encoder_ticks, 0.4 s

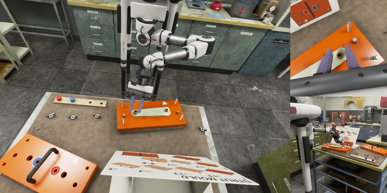R joints -69 99 84 131 112 65 -58, 735 -16 95, 62 -13 -77, -21 -98 0, 30. Torso joints 628. Base. Camera 1126 -7 649, -65 4 -76, -5 99 10
1264,3180,3003,3541,3320,2784,1383,30,628,0,0,2048

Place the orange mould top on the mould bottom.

1412,3208,2992,3425,3301,2809,1366,50,628,0,0,2048
